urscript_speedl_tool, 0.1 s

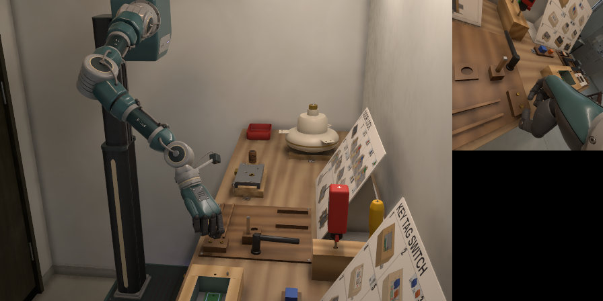R -58 659 1148, -1 100 1, 60 1 -80, 10, tips 17 29 107, 18 64 108, 6 43 75, -10 40 66, -22 39 60. Base. Camera 693, -1 35 94, 100 2 0

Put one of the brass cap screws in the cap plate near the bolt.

speedl(in_tool([0.001, -0.007, 0.030, 0.00, 0.00, 0.04]), a=5)
rq_move(229)
set_thumb([0.000, 0.000, 0.000])
set_index([0.000, 0.000, 0.000])
set_middle([0.000, 0.000, 0.000])
set_ring([0.000, 0.000, 0.000])
set_little([0.000, 0.000, 0.000])
set_base([0.000, 0.000, 0.00])
